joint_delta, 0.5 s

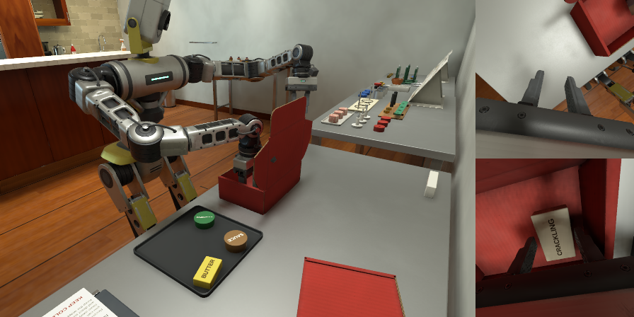R joints 68 8 -78 73 67 -92 63, 476 2 835, 0 1 -100, -1 -100 -1, 61. L joints 74 64 -56 90 92 -97 -26, 479 350 1011, 13 -23 -97, -77 -63 5, 35. Torso joints 397. Base. Camera 904 -662 1301, -53 74 -42, 82 57 -1

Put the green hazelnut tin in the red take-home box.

R569612556662566423401500 L500500500501500500501500 B500500500
